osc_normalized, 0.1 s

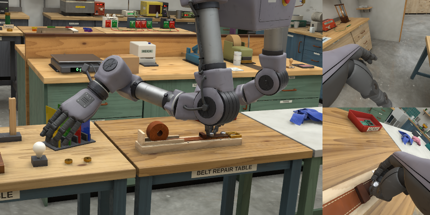R 324 -414 57, 1 0 -100, 3 -100 0, 15, tips 15 33 124, 22 60 125, 5 65 125, -12 43 56, -28 40 51. L 328 412 247, 48 9 -87, 17 -98 0, 96, tips 15 12 123, 26 -105 124, 5 -106 125, -16 -106 122, -40 -102 103. Base. Camera -664 1326 682, 56 -79 -26, -80 -59 6

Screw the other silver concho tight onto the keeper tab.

[-0.001, 0.003, 0.000, 0.001, 0.003, -0.329, 0.99, -0.004, -0.006, -0.002, 0.000, 0.000, 0.000, 0.000, 0.000, 0.000, 0.000, 0.000, 0.000, 0.000, 0.000, 0.000, 0.000, 0.000, 0.000, 0.000, 0.000, 0.000, -1.00, 0.000, 0.000, 0.000, 0.000, 0.000, 0.000, 0.000, 0.000, 0.000, 0.000, 0.000, 0.000, 0.000, 0.000, 0.000, 0.000, 0.000, 0.000]
